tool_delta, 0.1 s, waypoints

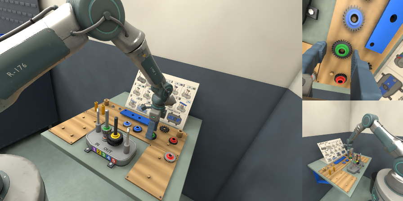R 89 475 599, 2 100 8, 34 -8 94, 67. Base. Camera 503, 7 45 89, 99 -16 0

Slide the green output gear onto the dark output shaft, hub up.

R500501510500500500500 B500500500
